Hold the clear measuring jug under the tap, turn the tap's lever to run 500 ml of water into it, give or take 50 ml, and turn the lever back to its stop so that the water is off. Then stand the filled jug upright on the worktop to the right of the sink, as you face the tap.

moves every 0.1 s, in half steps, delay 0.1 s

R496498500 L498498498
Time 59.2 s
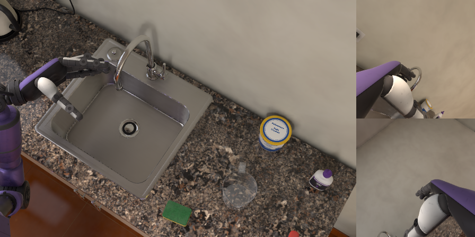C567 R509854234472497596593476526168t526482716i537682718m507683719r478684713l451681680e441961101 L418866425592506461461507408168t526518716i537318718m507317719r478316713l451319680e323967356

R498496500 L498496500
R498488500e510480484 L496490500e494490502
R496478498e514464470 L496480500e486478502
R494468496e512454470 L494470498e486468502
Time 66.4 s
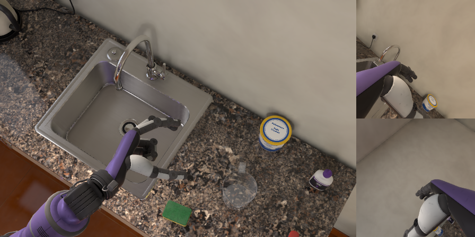C567 R509784234472497596593476526168t526481716i537682718m507683719r478684713l451681680e446874075 L496862366590541517521494402147t526505718i542332719m511332719r483430616l463432604e347912292

L577558437492478522500e615476568
L577560439492480524500e625466570
L575560441490482524500e633458550
L575560443490482524500e634452514
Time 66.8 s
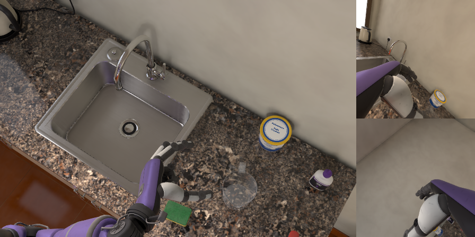C567 R509784234472497596593476526168t526481716i537682718m507683719r478684713l451681680e446874075 L512876353577553535543496410147t526505718i542332719m511332719r483430616l463432604e370906301

L575560439488482524500e636442510
L571554441488484522500e630434516
L563550449490486520500e620430514
L549542461490490518500e600436514
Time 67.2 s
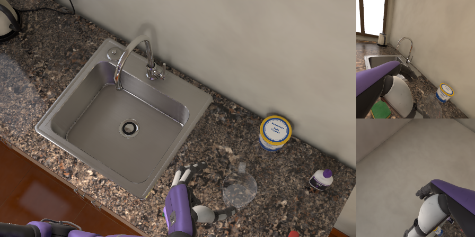C567 R509784234472497596593476526168t526481716i537682718m507683719r478684713l451681680e445874075 L527889341562563547560500420147t526505718i542332719m511332719r483430616l463432604e395894302

L534528473488496514500e576448515
L518514486488502508500e546466513
hold
hold
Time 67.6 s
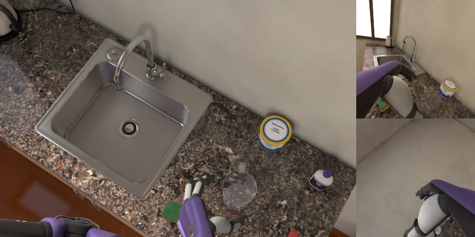C567 R509784234472496596593476526168t526481716i537682718m507683719r478684713l451681680e446874075 L532893336556568548564501424147t526505718i542332719m511332719r483430616l463432604e405887303

hold
hold
L498502500
hold
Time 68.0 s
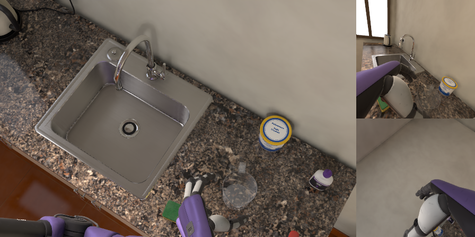C567 R509784234472496596593476526168t526481716i537682718m507683719r478684713l451681680e446874075 L532893337557569545562499422147t526505718i542332719m511332719r483430616l463432604e404888304

L496500502
hold
L496500500
hold
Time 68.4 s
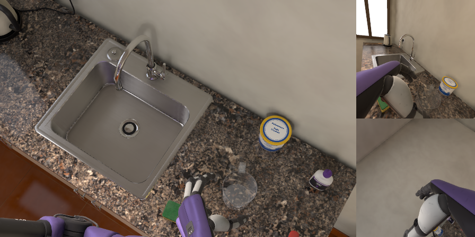C567 R509784234472497596593476526168t526481716i537682718m507683719r478684713l451681680e446874075 L531894337557569545562500422147t526505718i542332719m511332719r483430616l463432604e404888305

hold
L506506506
L514518514
L524530522
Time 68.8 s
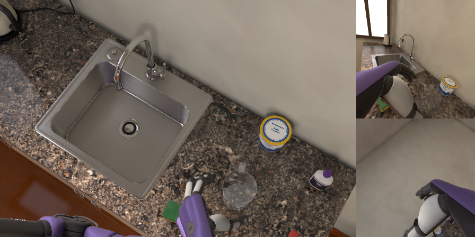C567 R509784234472497596593476526168t526481716i537682718m507683719r478684713l451681680e446874075 L533896338556569545563500422147t526505718i542332719m511332719r483430616l463432604e404888304

L528536526
L530538526
L530536526t500497500i500503500m500503500
L526532522t500494501i499505501r500500499l500500499
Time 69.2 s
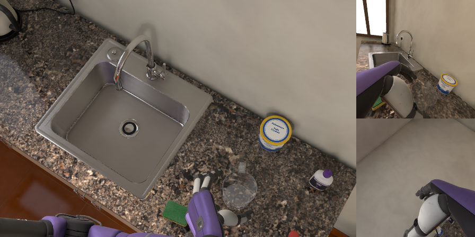C567 R509784234472497596593476526168t526481716i537682718m507683719r478684713l451681680e446874075 L541905344556569546563500423145t527504718i542333719m511332719r483430616l463432604e407886304

L520526518t500498500i500505500m500503500r499500500l501500500e528478506
L514520514t500498500i500503500r500500499l500500499e526476512
L512514512t500491500i500505500m500505500r500499496l500499496e526476514
L512512512t500497499i500503500m500505500r500500501l500500501e526476508
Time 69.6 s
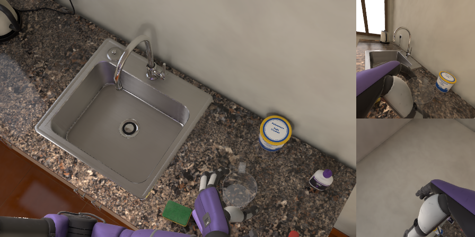C567 R509784234472496596593476526168t526481716i537682718m507683719r478684713l451681680e446874075 L545911348556569546563500422134t527498718i541339719m511336719r483429614l462431602e409883307

L510514512t500502500i500501500m500501500r500500502l501500502e526478502
Lt500494500i500504500m500505500r500499500l501500500
L498500502t500499500i500499500m500501500r500500501l501500500
Li500499500
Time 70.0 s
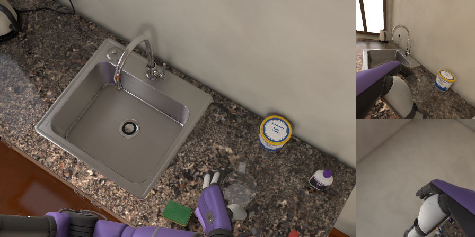C567 R509784234472496596593476526168t526481716i537682718m507683719r478684713l451681680e446874075 L547913349556569545563500422124t527493718i541342719m511342719r483429614l463431603e410883308

Lt500502500i500501500m501500500
Lt500495500i500504500m500503500r500500499l500500499
Lt500498500i500502500m500502500r500500499l500500501
Lt500492500i500504500m500504500r500500498l500500499
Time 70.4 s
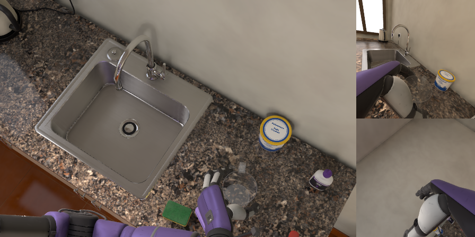C567 R509784234472497596593476526168t526481716i537682718m507683719r478684713l451681680e446874075 L547913349557569545562500422122t527492718i541344719m511343719r483430615l463432604e410883308

Lt500498500i500502500r500500501l501500501
Lt500495500i500503500m500503500r500500499l501500499
Lt500499500i500503500m500503500r500500501l501500501
Lt500496500r500500499l500500499
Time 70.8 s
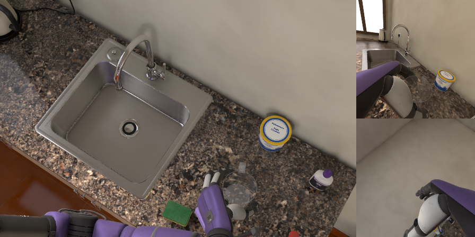C567 R509784234472497596593476526168t526481716i537682718m507683719r478684713l451681680e446874075 L547913349557569545562500422114t527487718i541347719m511346719r483430615l463432604e410883308

Lt500489500i500506500m500506500r500499496l500499496
Lt500482499i500509500m500509499r500500495l501499495
Lt501482499i499509500m500510499r500500495l501499496
Lt500504500i500499500m500502500r500500504l500500503
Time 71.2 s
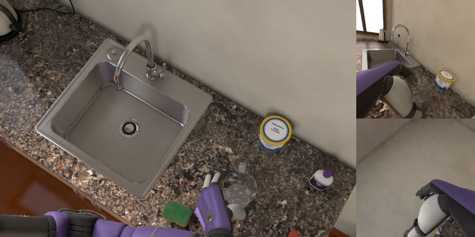C567 R509784234472496596593476526168t526481716i537682718m507683719r478684713l451681680e446874075 L547913349557569545562500422105t527481718i541352719m511349719r483430610l463431599e410883308

Lt500498500i500502500l500501505
Lt500487499i500506500m500506499r500499501l500500501
Lt501476498i499511500m500510499r500500495l501499496
Lt501474498i499512500m500512499
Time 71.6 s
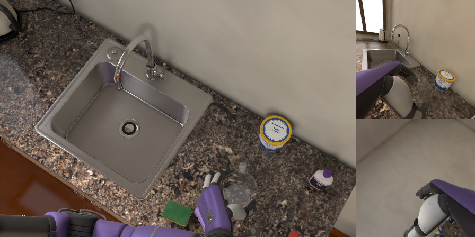C567 R509784234472496596593476526168t526481716i537682718m507683719r478684713l451681680e446874075 L547913349557569545562500422104t526481718i541352719m511349719r483429612l463431601e410883308

Li499513500m500513499r499500495l501499496
Lt501475498r499499495l501499496
Lr500499495l501499496
Lr500499495l500499496
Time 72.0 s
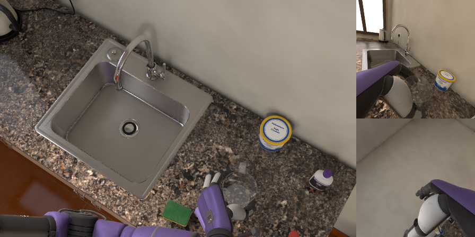C567 R509784234472496596593476526168t526481716i537682718m507683719r478684713l451681680e446874075 L547913349557569545563500422104t526481718i541353720m511350719r483429605l463429595e410883308

Lr500499495l500499496
hold
Lt502474498r499498497l500499497
hold
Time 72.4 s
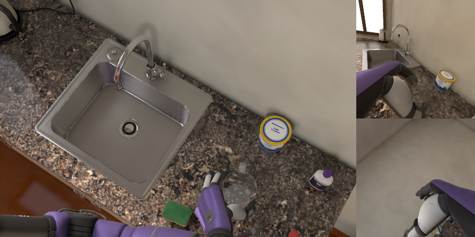C567 R509784234472496596593476526168t526481716i537682718m507683719r478684713l451681680e446874075 L547913349557569545563500422104t526481718i541353720m511350719r483428600l462428591e410883308

Lr499498498l500499498
L496496500i499512499r500498498
L496492500
hold
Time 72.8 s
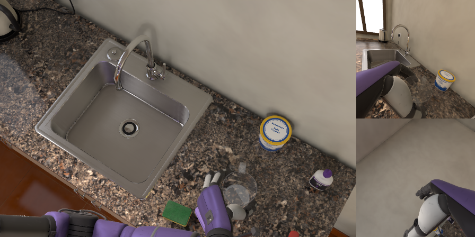C567 R509784234472496596593476526168t526481716i537682718m507683719r478684713l451681680e446874075 L547913349557569545562500422104t526481718i541353719m511350719r483426598l461427589e410883308

hold
L498496498
hold
L496492500
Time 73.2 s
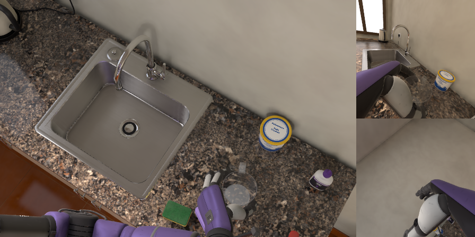C567 R509784234472497596593476526168t526481716i537682718m507683719r478684713l451681680e446874075 L547912349557569545562500422104t526481718i541353719m511350719r483425598l461427589e410883308

L494482502
L488468506
L478452512
L464448521
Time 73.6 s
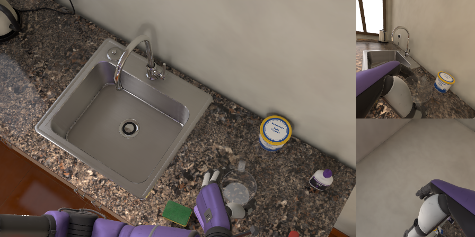C567 R509784234472496596593476526168t526481716i537682718m507683719r478684713l451681680e446874075 L545906350557569545562499422104t526481718i541353719m511350719r483425598l461427589e409884310

L445466535
L429488549
L421500555e457524545
L419500557e455520547
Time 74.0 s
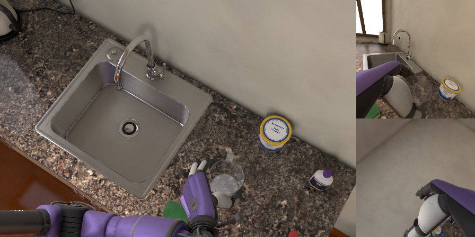C567 R509784234472496596593476526168t526481716i537682718m507683719r478684713l451681680e446874075 L531902359557570543561498421104t526481718i541353719m511350719r483425598l461427589e397890319

L419500555e455518541
L419500553e457516537
L417502553e457514535
L419502555e454514527
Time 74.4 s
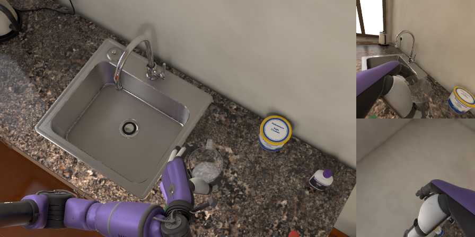C567 R509784234472496596593476526168t526481716i537682718m507683719r478684713l451681680e446874075 L513902371558569543561498421104t526481718i541353719m511350719r483425598l461427589e381897329

L419502555e454520499
L419502553e454524487
L417502551e454524477
L417502553504494502500e454518487
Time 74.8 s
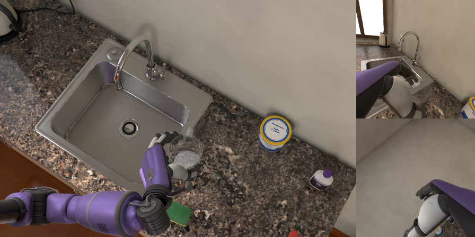C567 R509784234472496596593476527168t526481716i537682718m507683719r478684713l451681680e446874075 L496902382558570542560498420104t526481718i541353719m511350719r483425598l461427589e364903330

L417502553e456516481
L417504555e456516479
L417504553
L419504553e456510497
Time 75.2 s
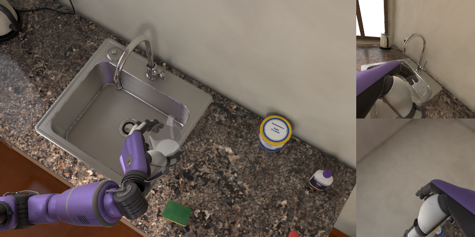C567 R509784234472496596593476527168t526481716i537682718m507683719r478684713l451681680e446874075 L478903394558570542561498420104t526481718i541353719m511350719r483425598l461427589e348907328

L421512555t503474498m499512498r499499500e460512479
L425524557e458508485
L433536557e456502503
L441548559e458498513
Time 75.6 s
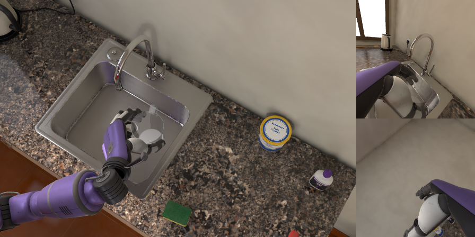C567 R509784233472496596593476527168t526481716i537682718m507683719r478684713l451681680e446874075 L463908406558570543561498421104t527481718i541353719m511350719r482425598l461427589e332909327

L451560559e466496513
L461566555e474496512
L465570551e482496510
L467572551e488496510
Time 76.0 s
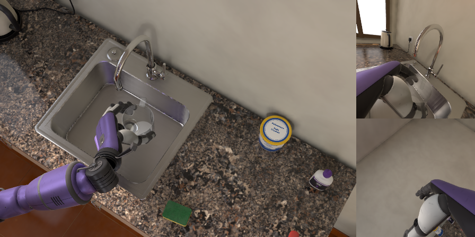C567 R509784234472497596593476526168t526481716i537682718m507683719r478684713l451681680e446874075 L454922418557569544561499421104t527481718i541353719m511350719r482425598l461427589e319908329

L467574551e492496512
L469576548e494498512
L469578542e498498508
L471574534e504498506
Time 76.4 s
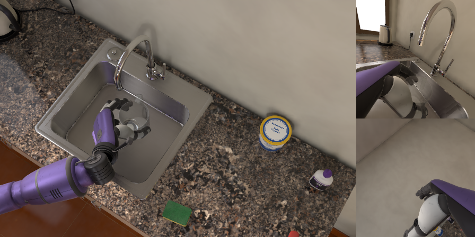C567 R509784234472497596593476526168t526481716i537682718m507683719r478684713l451681680e446874075 L448939429557569544562499421104t527481718i541353719m511350719r482425598l461427589e312906331

L474564526e510500504
L480552518e516502504
L484538512
L488526508
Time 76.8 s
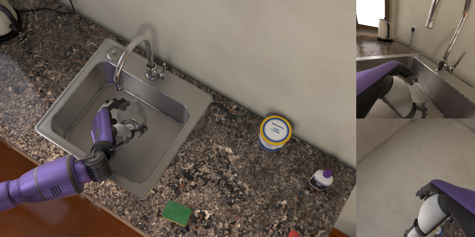C567 R509784234472497596593476526168t526481716i537682718m507683719r478684713l451681680e446874075 L444951434557569545562500422104t527481718i541353719m511350719r482425598l461427589e308906331

L492518504
L494514504t501474498
L494508502
hold
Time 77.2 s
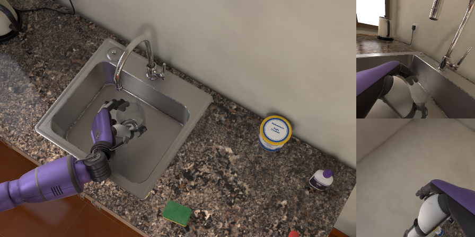C567 R509784234472497596593476526168t526481716i537682718m507683719r478684713l451681680e446874075 L443955435557569545562500422104t527481718i541353719m511350719r482425598l461427589e308906330

hold
hold
Lt501482499i499508500m500508499
Lt500495500i500502500m500502500
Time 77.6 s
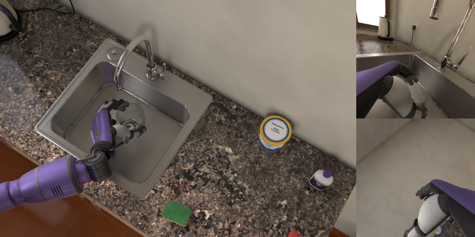C567 R509784234472497596593476526168t526481716i537682718m507683719r478684713l451681680e446874075 L443955435556569545562500422104t527481718i541353719m511350719r482425598l461427589e309906330

L498498500t500501500i500499500m500499500l500500501
Lt500502500i500498500m500498500l500500501
Lt500503500i500497500m500497500l501500500
Lt500504500i500496500m500496500r500501501l501500500
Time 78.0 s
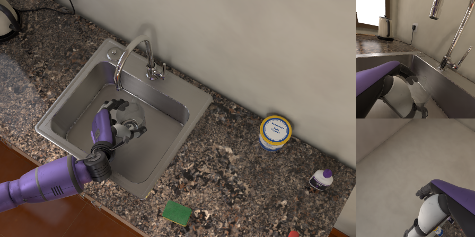C567 R509784234472497596593476526168t526481716i537682718m507683719r478684713l451681680e446874075 L443955435556569545563500422109t526485718i541350719m511347719r482425598l461427589e309906330

Lt500513500i500489500m500489500r500500505l500500504
Lt500511500i500491500m500493500r500501507l502504509
Lm500497500r500502505l502504510
Lr501505507
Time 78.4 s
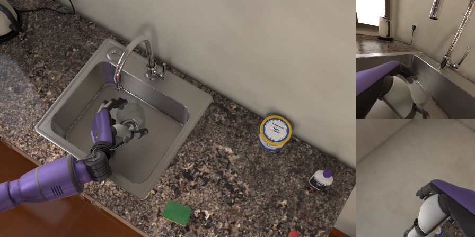C567 R509784234472497596593476526168t526481716i537682718m507683719r478684713l451681680e446874075 L443955435556569545563500422130t526496718i541340719m511339719r482427605l462430598e309906330

Lr500502508
Lr500501508l501500503
L496498500r500500504l501500503
Lr500500502
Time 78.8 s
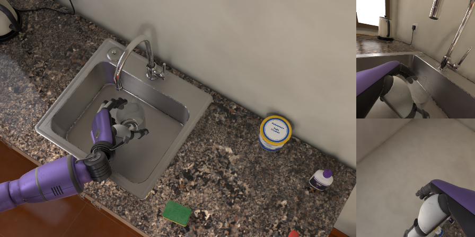C567 R509784234472496596593476526168t526481716i537682718m507683719r478684713l451681680e446874075 L443955435556569545563500422131t526497718i541340719m511339719r483430614l462431603e309906330

Lr500500501l501501502
L498498500
L494494498
L484482490
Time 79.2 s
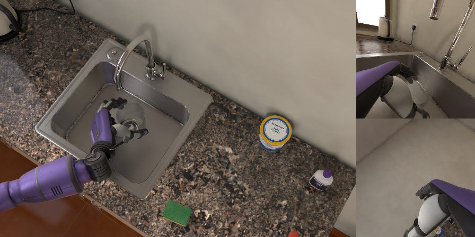C567 R509784234472497596593476526168t526481716i537682718m507683719r478684713l451681680e446874075 L443955435556569545563500422131t526497718i541340719m511339719r483430615l463432604e308906330

L472468480e494498500
L459448465e480498496
L457434449e478500486
L471426436e494504480
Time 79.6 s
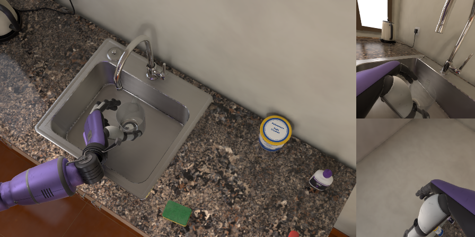C567 R509784234472496596593476527168t526481716i537682718m507683719r478684713l451681680e446874075 L435944427556569545562499422131t526497718i541340719m511339719r483430616l463432604e299905327

L493422430e520510480
L521426432504498498500e554518479
L545428439504496496500e584524483
L567430453504494494500e610522490
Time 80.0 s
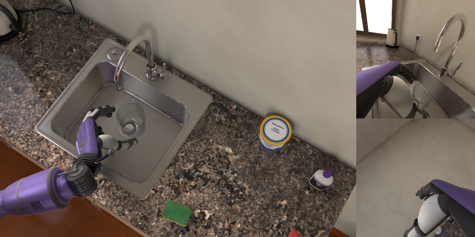C567 R509784234472496596593476526168t526481716i537682718m507683719r478684713l451681680e446874075 L438927413556568547564500423131t526497718i541340719m511339719r483430616l463432604e303907322

L582432469504496494500e624518500
L588434487504496494500e632512510
L590436505504498494500e634504518
L590438523504498494500e628496526
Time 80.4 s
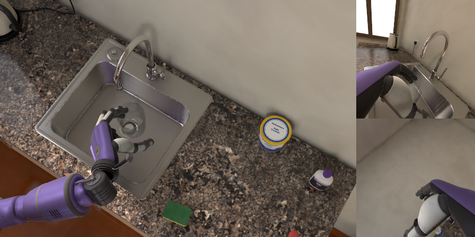C567 R509784234472496596593476526168t526481716i537682718m507683719r478684713l451681680e446874075 L456913410556564552567501426131t526497718i541340719m511339719r483430616l463432604e326910322

L585440537502498494500e622488532
L579444549502500492500e613482536
L571446559504500492500e603476540
L565450569504500494500e595470545
